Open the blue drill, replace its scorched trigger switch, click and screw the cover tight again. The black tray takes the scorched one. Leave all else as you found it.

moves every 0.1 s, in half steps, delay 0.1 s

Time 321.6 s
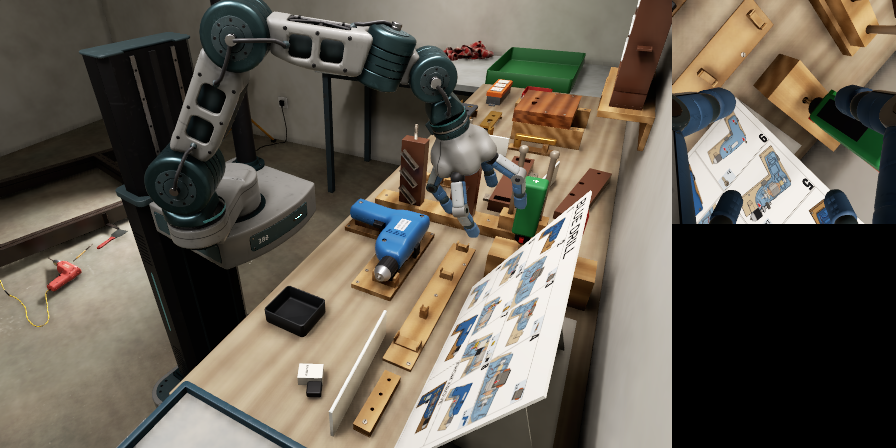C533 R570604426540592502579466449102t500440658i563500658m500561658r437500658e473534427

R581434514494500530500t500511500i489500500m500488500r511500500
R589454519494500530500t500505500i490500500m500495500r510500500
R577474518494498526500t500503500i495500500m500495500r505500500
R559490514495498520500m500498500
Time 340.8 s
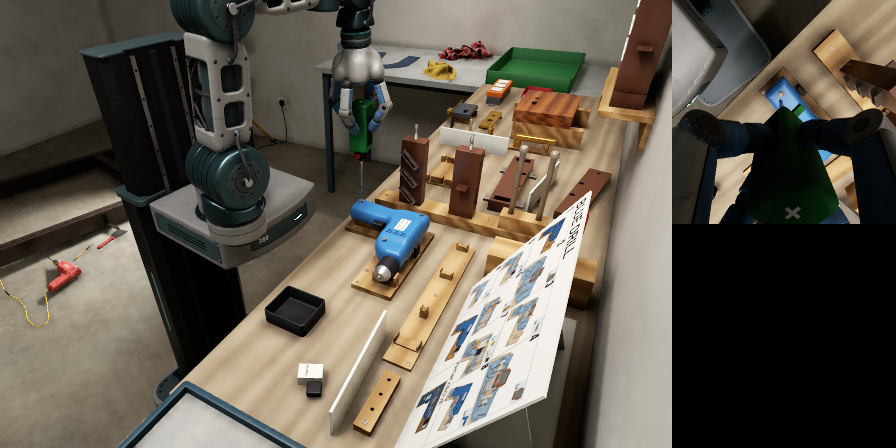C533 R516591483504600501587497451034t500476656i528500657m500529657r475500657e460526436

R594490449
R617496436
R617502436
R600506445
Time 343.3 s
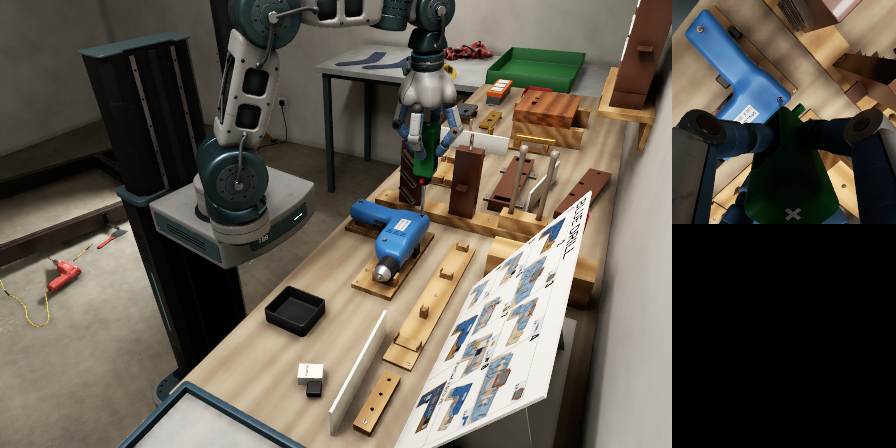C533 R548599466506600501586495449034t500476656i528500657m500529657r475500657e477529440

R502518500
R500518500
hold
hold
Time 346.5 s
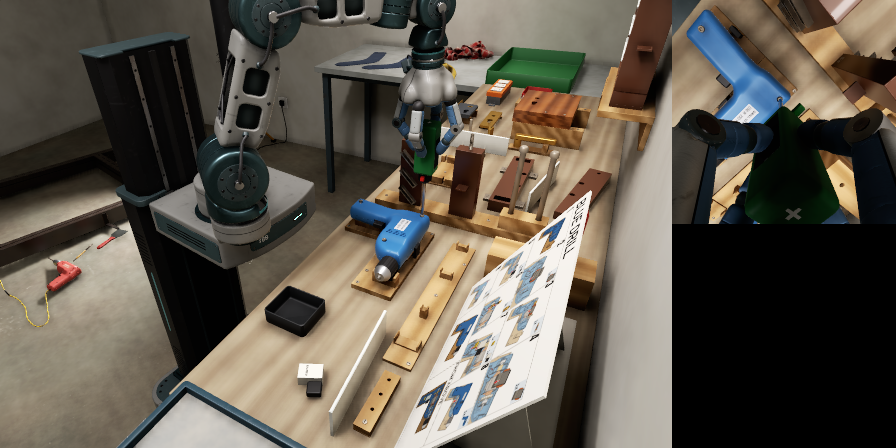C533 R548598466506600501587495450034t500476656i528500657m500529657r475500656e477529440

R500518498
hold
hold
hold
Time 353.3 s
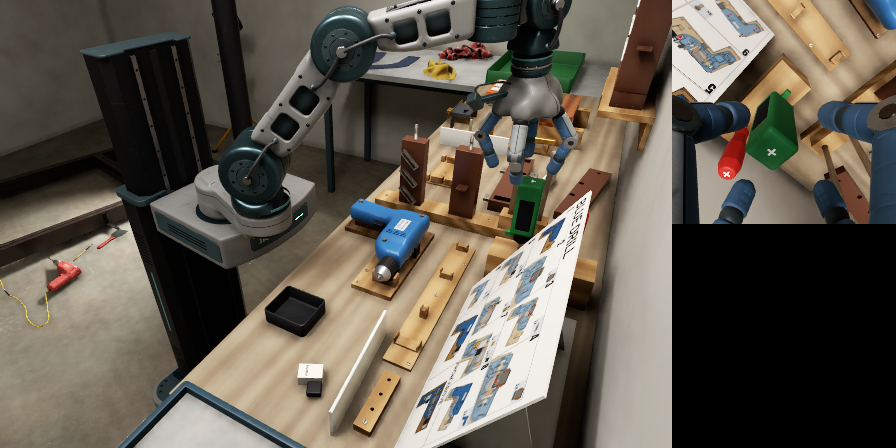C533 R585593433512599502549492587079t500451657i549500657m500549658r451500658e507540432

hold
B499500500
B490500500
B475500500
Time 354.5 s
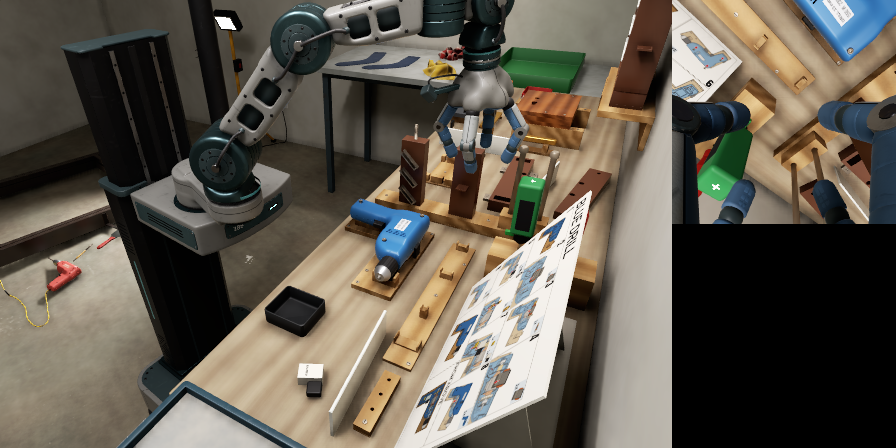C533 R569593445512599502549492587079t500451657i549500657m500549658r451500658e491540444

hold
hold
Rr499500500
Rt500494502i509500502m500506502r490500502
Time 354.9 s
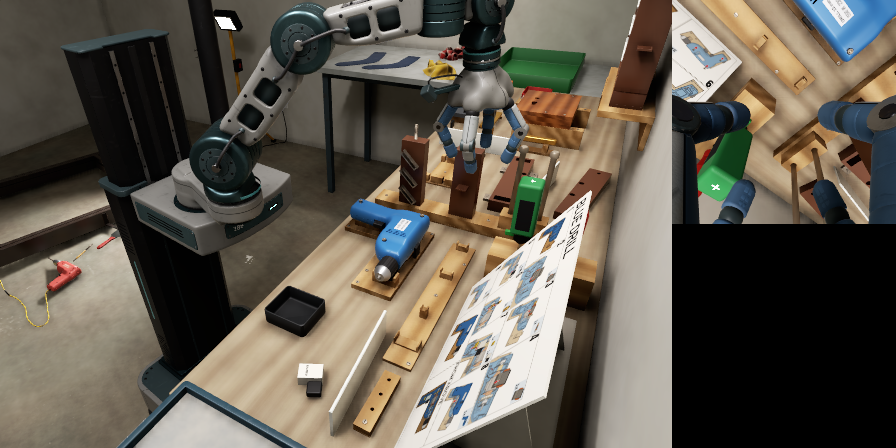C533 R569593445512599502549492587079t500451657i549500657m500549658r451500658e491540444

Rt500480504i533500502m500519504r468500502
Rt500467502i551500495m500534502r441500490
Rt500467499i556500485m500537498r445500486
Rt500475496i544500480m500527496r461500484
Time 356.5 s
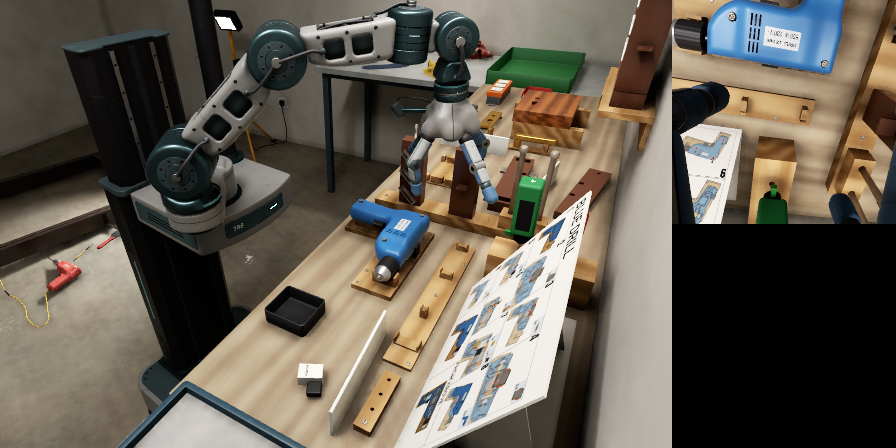C533 R553611449506600500596494529116t500434658i624500638m500569658r376500638e478546445

R447564516502570506500t500504500m500489500
R449562518500572506500t500505500m500496500
R451558516500568506500m500496500e473508510
R455554515500564504500t500505499i499500501m500494499
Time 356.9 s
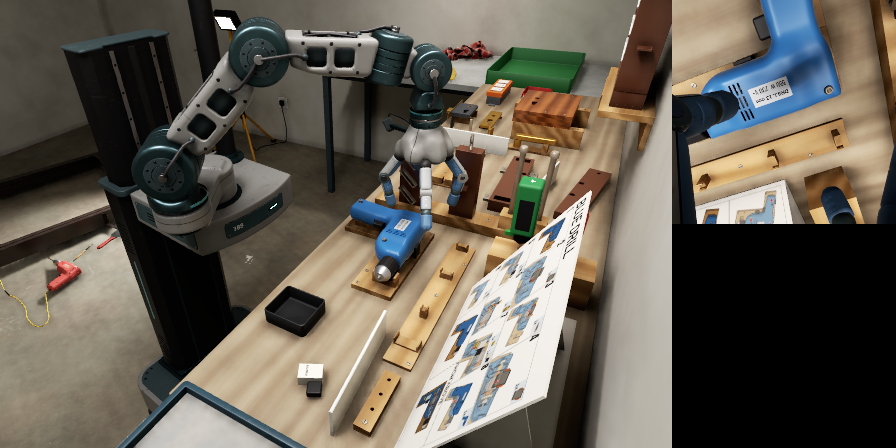C533 R544622452502600498599498484101t500441658i624500638m500561658r376500638e472545446

R461548513500554504500t500518497i497500503m500472495r503500502
R469538512500542504500t500505499i499500500m500492499r501500500
R481522507500524502500t500495501m500505501r499500499
Rm500514502
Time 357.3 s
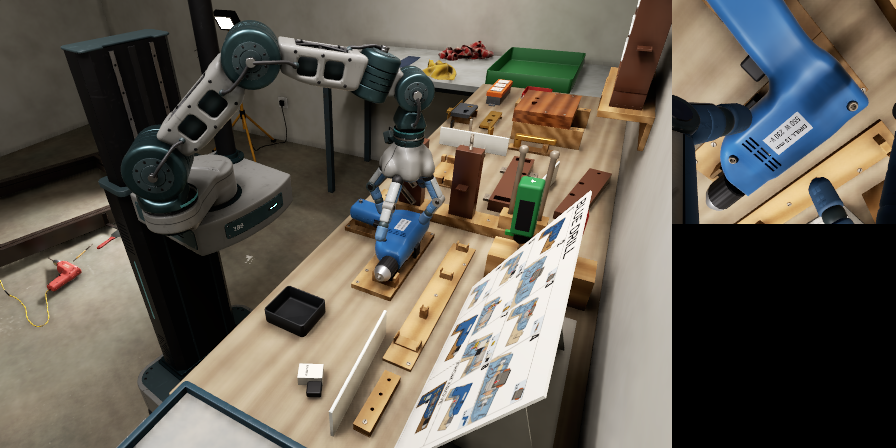C533 R536632454499600497586500449080t500449657i623500639m500548657r377500639e468547448

Ri501500499
Rm500504500
R500500500
R500506500t500505500m500495500
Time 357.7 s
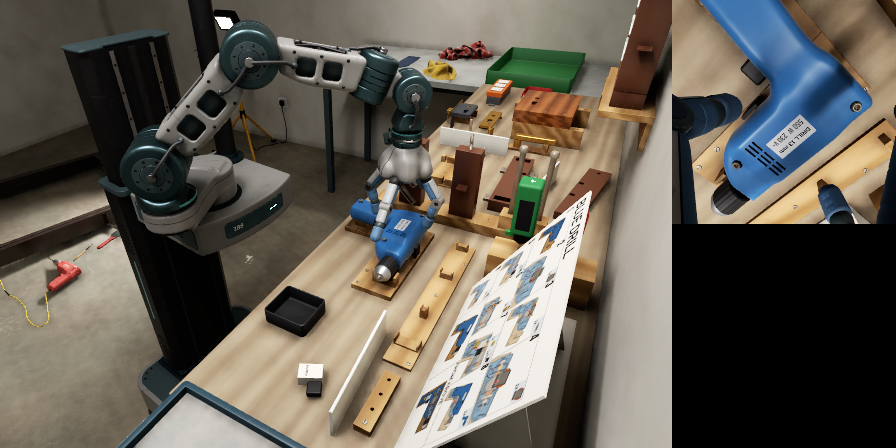C533 R536632454499600498586500449095t500443658i624500639m500557658r376500638e468546448

R502520502
R502532500t500505500
R502538500502498500500t500505500m500495500
R500536500t500505500m500495500
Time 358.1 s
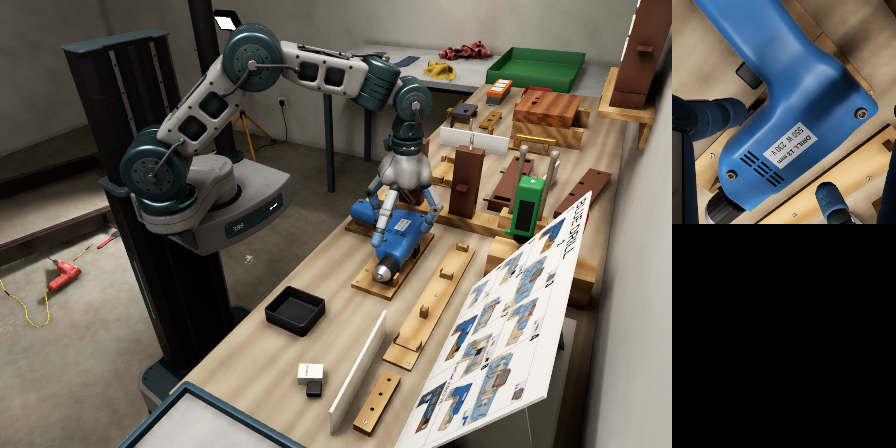C533 R536638455498600498586500449084t500449658i624500638m500552658r376500638e470548448

R500530500t500505500m500495500
R500520500t500506500m500495500
R500510500t500506500m500494500
R500502500t500506500m500494500
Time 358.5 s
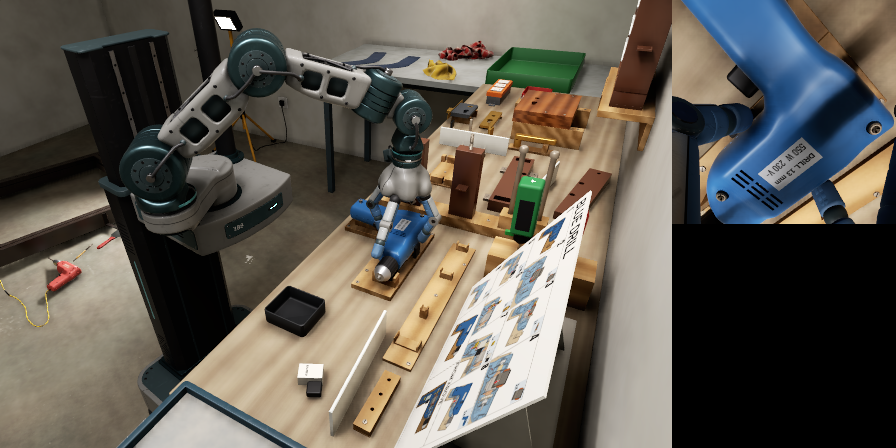C533 R536642455498600498586501450071t500456658i624500638m500546658r376500638e471550448

Rt500502500m500494500
Rt500507498m500489497r501500501
Rt500524491i497500502m500463485r505500505
R500498500t500539481i494500505m500445467r507500506
R500494500t500543476i493500506m500440458r507500506
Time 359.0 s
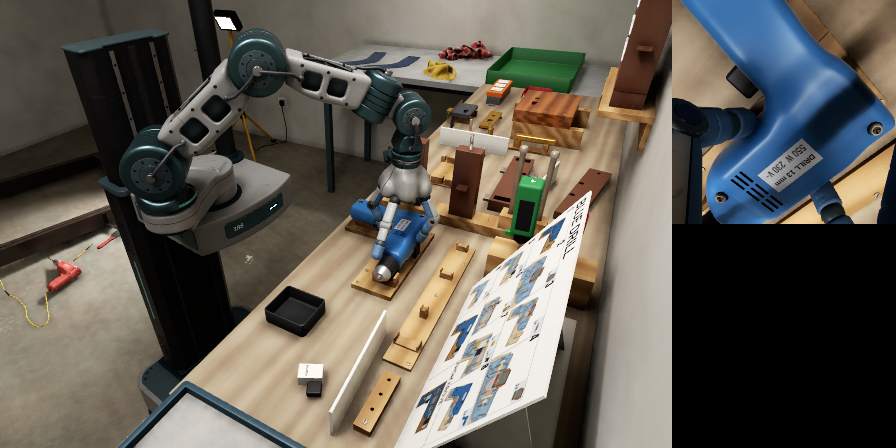C533 R536642455498600498586500450065t500459657i621500641m500543658r379500641e471550448

R500490500i493500505m500439458r507500505
R500486500t500542477i493500505r507500505
R502482500i493500505r507500505
R500482500t500541478i493500505m500439457r507500505
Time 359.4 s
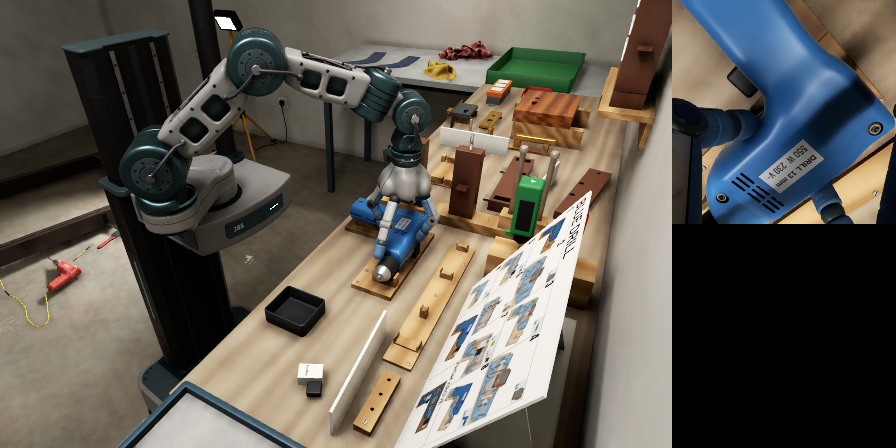C533 R536640455499600498586500449064t500460656i613500647m500543658r388500647e470549448

R500490500i493500505r507500505
R500488500i493500504r507500504
R500482500i493500504r506500503
R500478500i494500503r504500502
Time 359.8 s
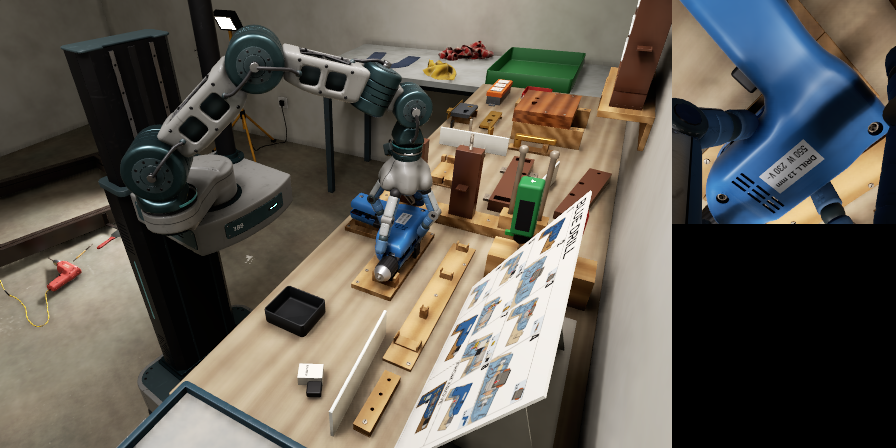C533 R536637455499600498586500449064t500460656i604500652m500543658r396500653e470548448

R498470500i494500503r505500502e490494499
R498462500i495500502r505500502e490494499
R498460500
R494468500500502500500
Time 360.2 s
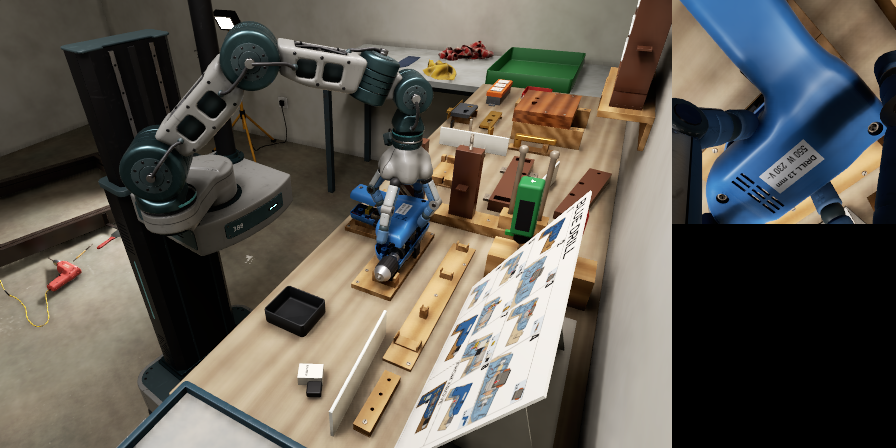C533 R536630455499600498586500449064t500460656i598500655m500543658r401500655e468546448

R476476496500506498500
R440484494502510498500
R411492487502516496500
R397506484502520496500
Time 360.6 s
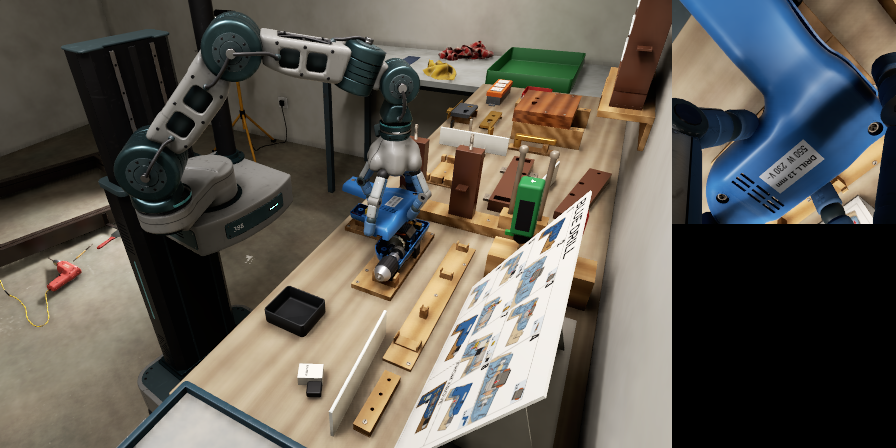C533 R525627453501600499582499443064t500460656i598500655m500543658r401500655e456541447

R399520482502522498500
R405536479502524502500
R412550473502526504500e452480494
R422564470500526504500e473486492
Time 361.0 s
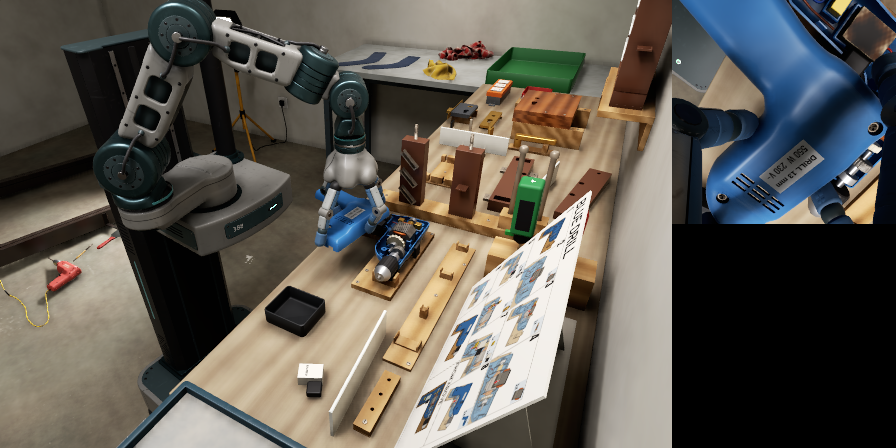C533 R505634449501600500571499430064t500460656i598500655m500543658r401500655e441535447

R436568469500526504500
R452562472500524506500
R467546480500516504500
R487522489500508502500
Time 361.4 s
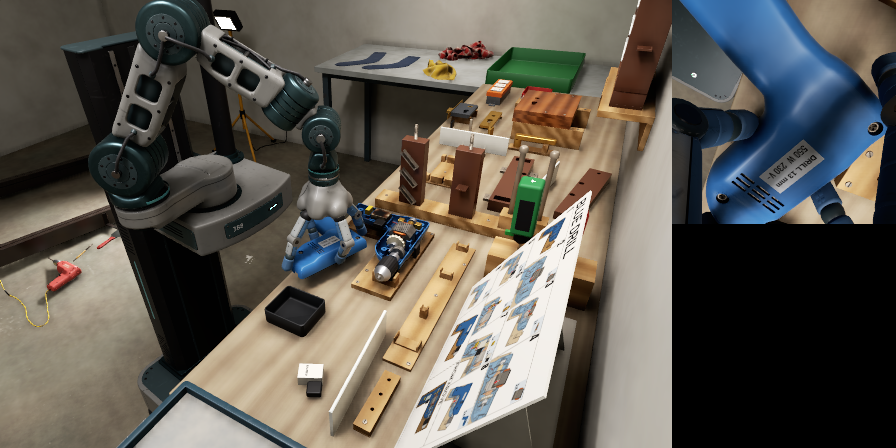C533 R494647443498600499559500419064t500460656i598500655m500543658r401500655e440536446

hold
hold
hold
hold
R500516502
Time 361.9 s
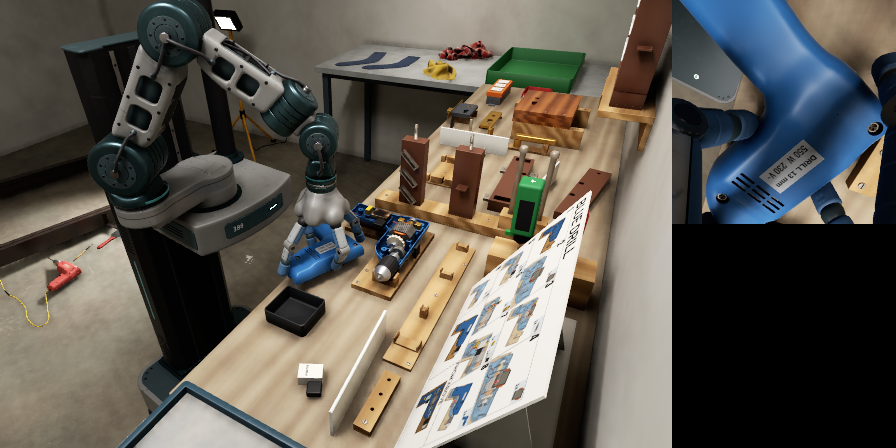C533 R494647443498600499558500419064t500460656i598500655m500543658r401500655e440536446

R500530502500500498500
R500532500
R498522500
hold
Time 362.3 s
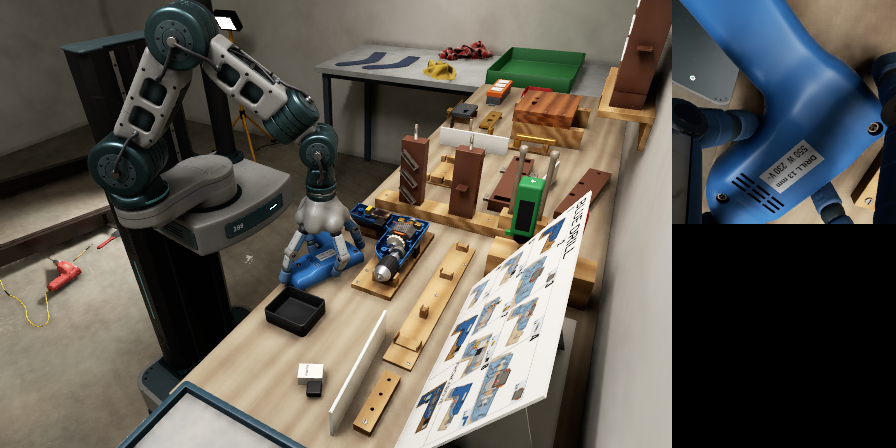C533 R494653443499600499558500419064t500460656i598500655m500543658r401500655e443538446

R500504502
hold
R500500500500498500500
hold
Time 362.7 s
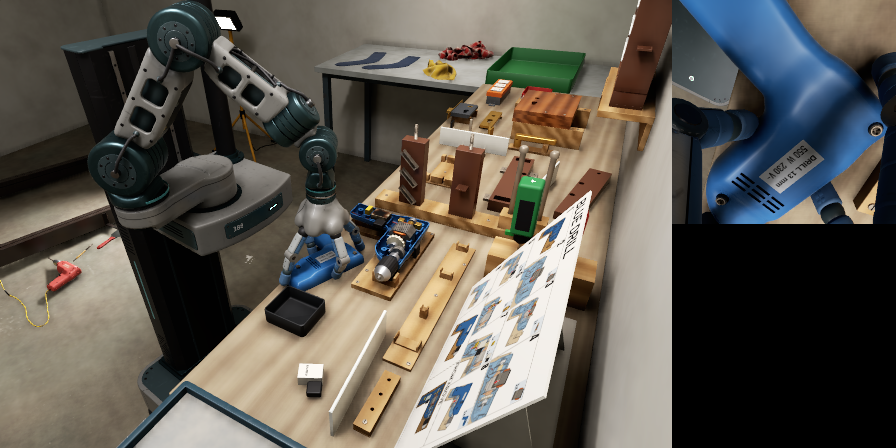C533 R494654443499600499558500419064t500460656i598500655m500543658r401500655e443538446

hold
Rt500539481m500441460r501500501
Rt500520493m500467487
R500498500t500499500m500501500r501500500
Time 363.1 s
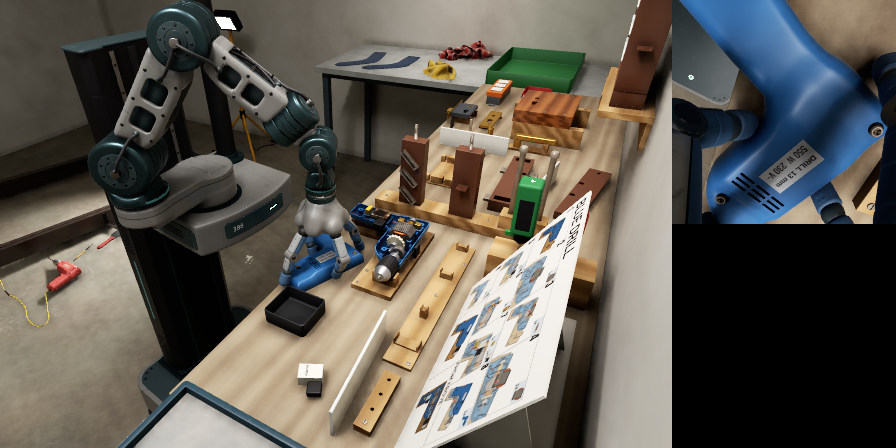C533 R494654443499600499559500419065t500460656i598500655m500543658r401500655e443538446

R500496500t500498500m500502500r500500499
R500494500t500496500m500504500
R500486500t500492500i509500496m500507499r494500497
R500476500t500491501i517500490r485500492
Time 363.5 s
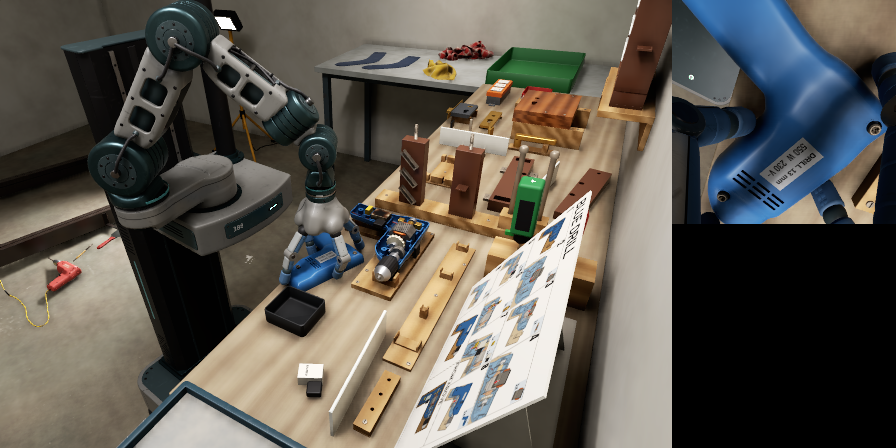C533 R494652443499600499559500419075t500455657i599500655m500548658r401500654e442537446

R500464500t500494501i518500489m500504500r480500488
R500454500500502500500i516500489m500501500r484500489
R502452502500506498500i511500492r489500492
R506454504502512498500i508500494r493500494
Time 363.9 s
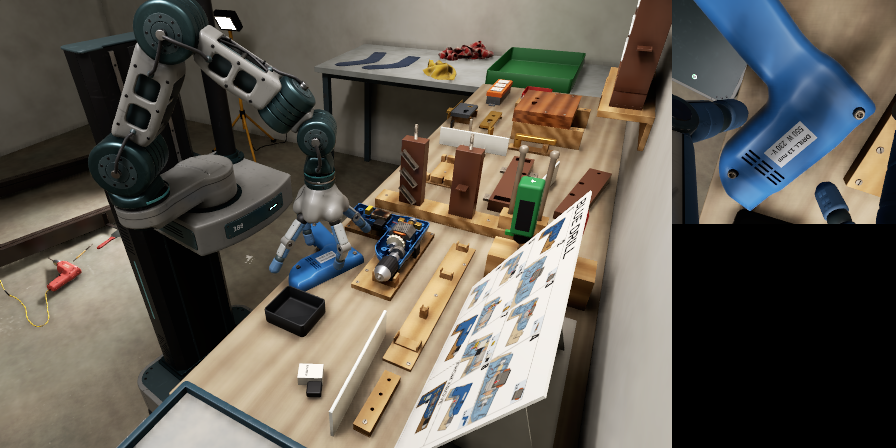C533 R494645443500600499558499418085t500449657i618500643m500552657r382500643e439535446

R521458520504530498500
R540464533506548496500r497500498
R557470548508562497500
R564476555510568497500i501500499
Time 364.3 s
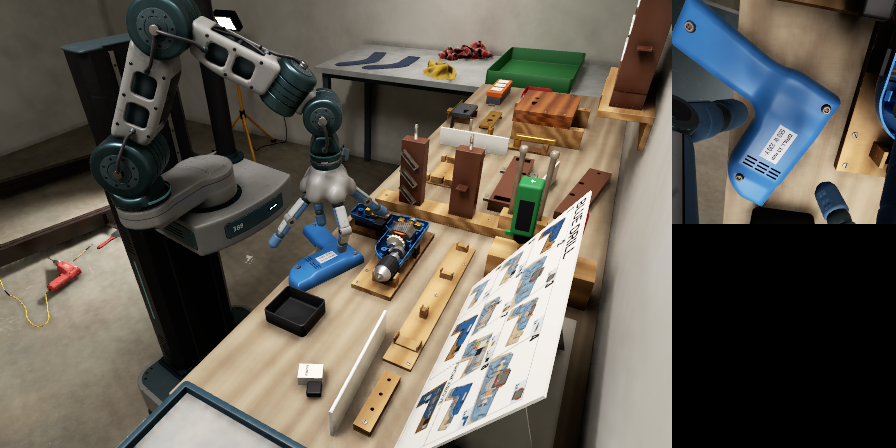C533 R501635450503600503529502404085t500449657i623500639m500552657r376500638e438533446

R570482559510570499500
R574488560510572501500
R574494560512570501500
R572496557510566501500
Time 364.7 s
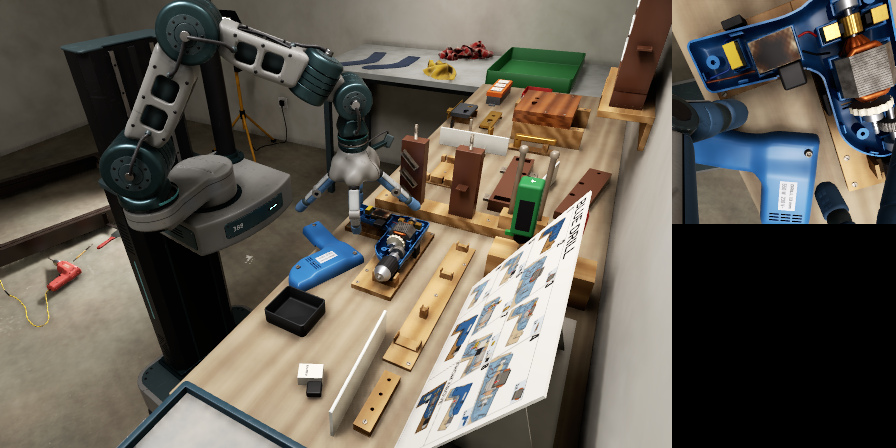C533 R516633463505600508478509403085t500449657i624500638m500552657r376500638e449537448

R563498549508556503500e549526512
R551500540508540503500e541526509
R528502522504522500500
R512500507502508498500
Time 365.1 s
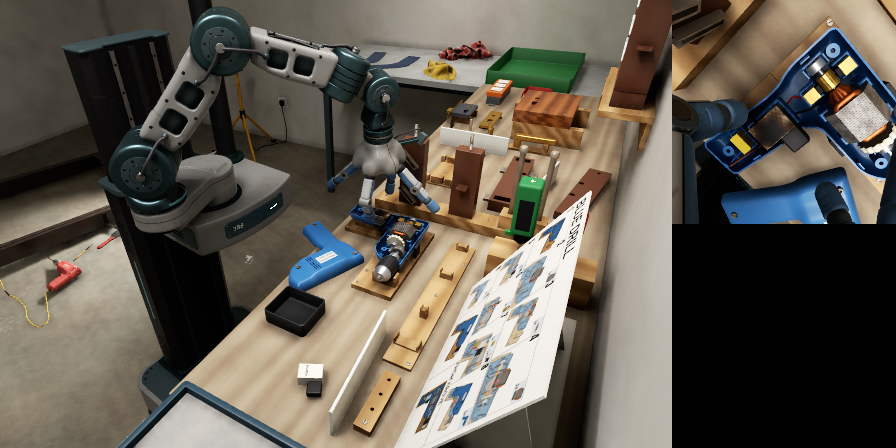C533 R527633471506599511450512414085t500449657i624500638m500552657r376500638e458542450

hold
hold
hold
R498514500t500505500m500495500
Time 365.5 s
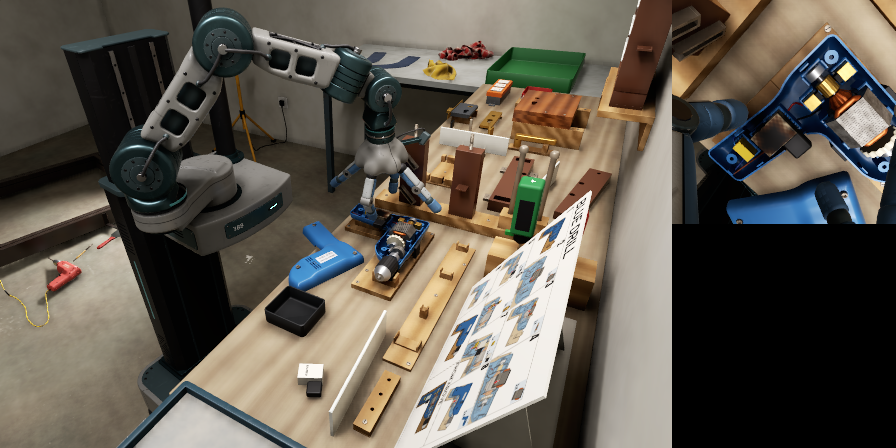C533 R527632471507599511449513415085t500449657i624500638m500552657r376500638e457542450

R498528500
R500538500t500505500m500495500
R500540500t500505500m500495500
R498536500t500505500m500495500
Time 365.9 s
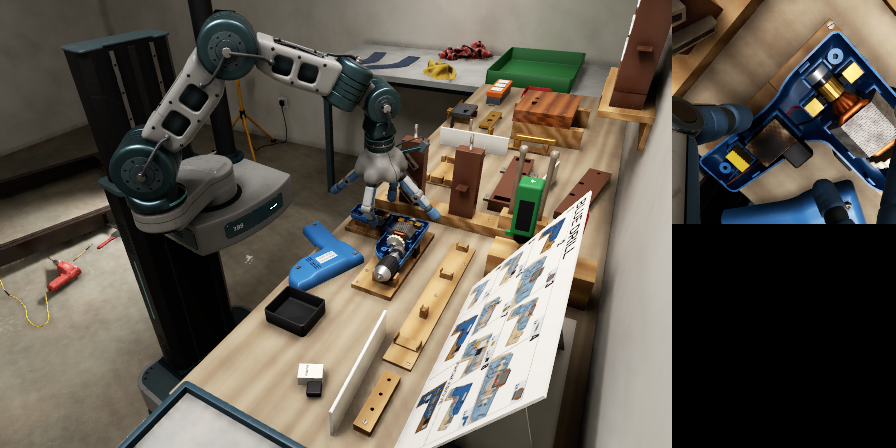C533 R527640471507599511449513415073t500455658i624500638m500547657r376500638e459544450

R500526500t500505500m500495500
R500512500t500505500m500495500
Rt500505500m500495500
Rt500505500m500495500
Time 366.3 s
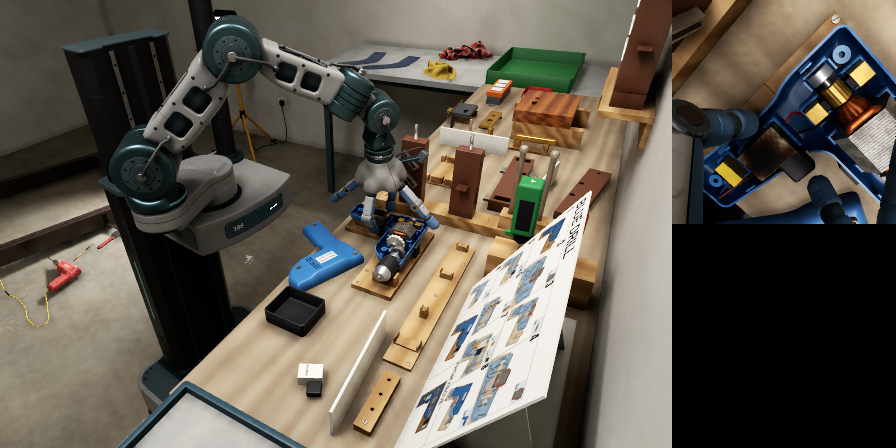C533 R527643471507599511450513415061t500461658i624500638m500541657r376500638e460545450

Rt500505500m500495500
Rt500505500m500495500
Rt500505500m500495500
Rt500505500m500495500
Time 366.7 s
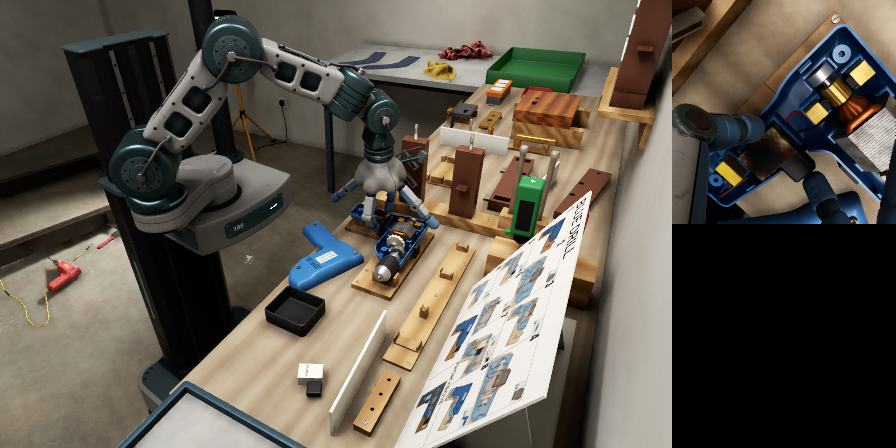C533 R527643471507599511450513415050t500467658i624500638m500536658r376500638e460545450

Rt500504499m500495499
Rt500510496i497500502m500484494r503500503
Rt500516493i494500505m500474489r506500506
R500494498t500517492i493500506m500472487r507500506
R500484498t500518492i493500505m500471487r508500506
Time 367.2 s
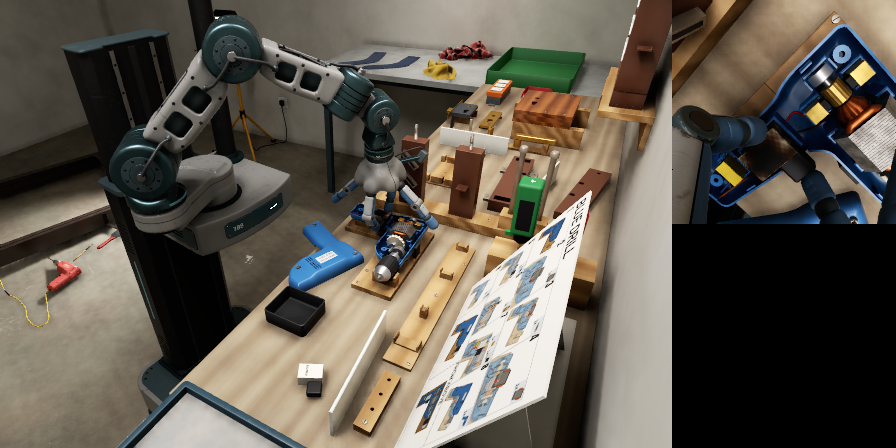C533 R527643471507599511450513415046t500469657i620500642m500534657r380500642e460544450

R500472498i493500505r507500506
R500464500t500517493i493500505r507500505
R500458502i493500505r507500505
R500456500i493500505r506500504
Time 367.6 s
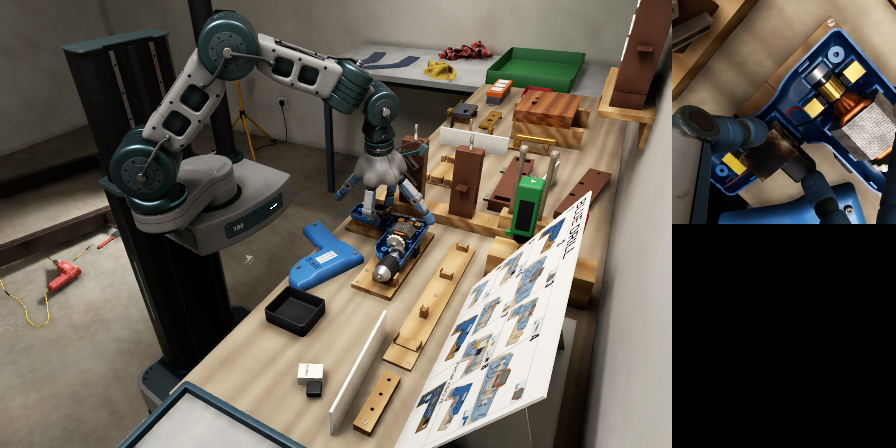C533 R527638471507599511449513415046t500469657i613500647m500534657r387500648e459543450

R496464496498498498500i493500504r505500503
R489478487494494494500i493500504r504500502
R463490457483484485500i494500503r503500502
R435498425476476478500i494500503r504500502e410452495
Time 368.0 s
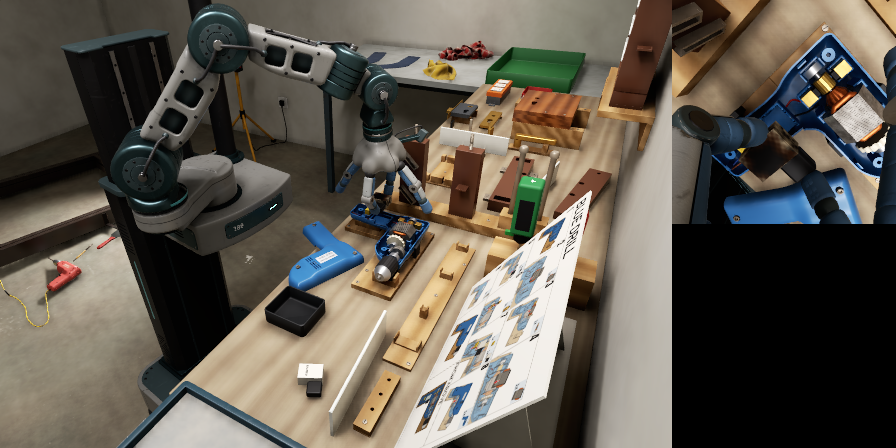C533 R526631469510599508453512413046t500469657i604500653m500534657r394500652e451538450

R417502404469468480500e405446485
R416508395469462486500i496500502
R418512392474458496500r503500501
R414512391480456505500
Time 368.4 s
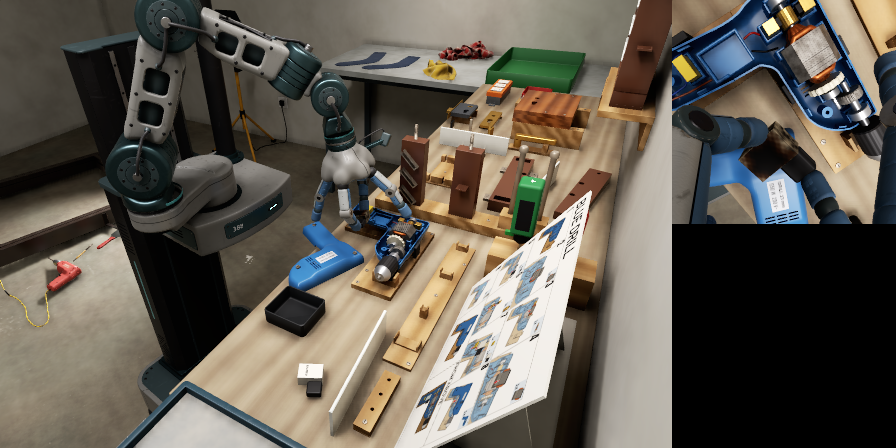C533 R512631451522597494473500404046t500469657i599500655m500534657r398500654e436530447

R418516390491456515500r504500502
R420518390500456522500
R424520390512458527500
R426522394520462530500
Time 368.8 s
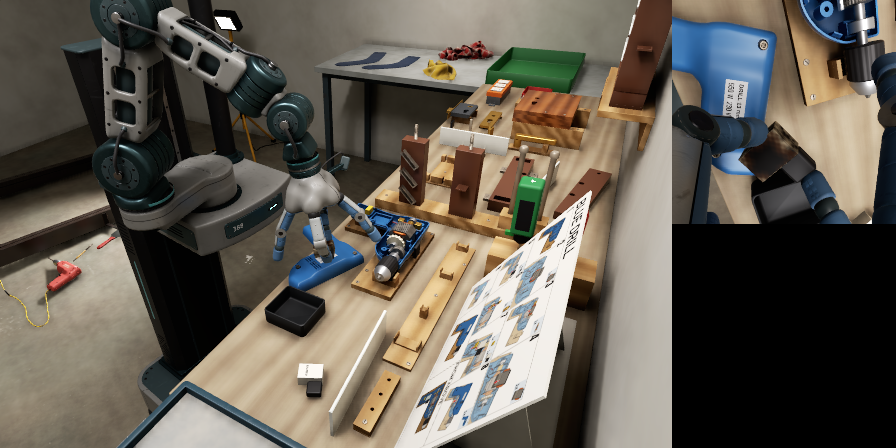C533 R492635425515599495509493401046t500469657i598500656m500534657r402500656e425529440

R441520409524468526500
R457516433522476522500
R477508464513488513500
hold
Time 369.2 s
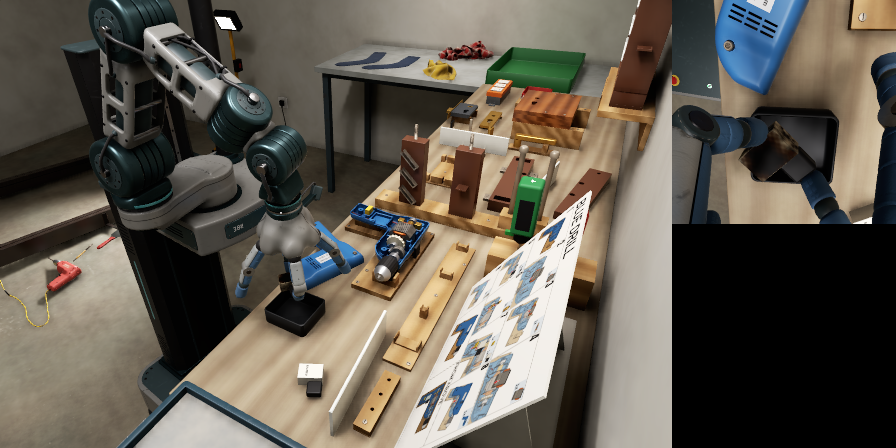C533 R480639409497599512529513405046t500469657i598500656m500534657r402500656e431532430

hold
hold
hold
R500500500
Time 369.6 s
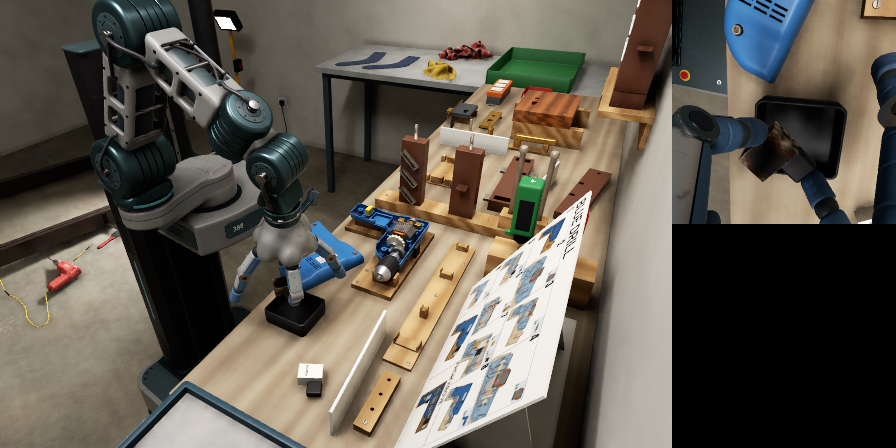C533 R479639408496599513529513405046t500469657i598500656m500534657r402500656e431532430

R500504500
R508526501500496500500
R514548501500492500500
R510554501500492500500
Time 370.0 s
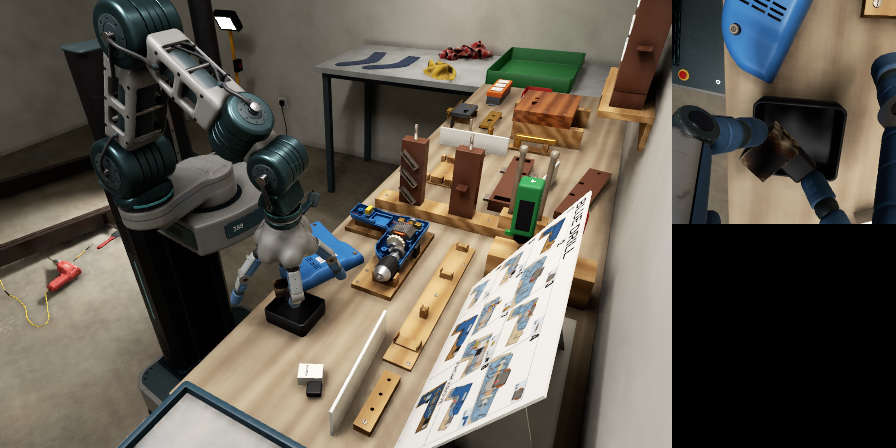C533 R480641408496599513530513406046t500469657i598500656m500534657r402500656e433533429

R502546500e521522488
R498526500
hold
hold
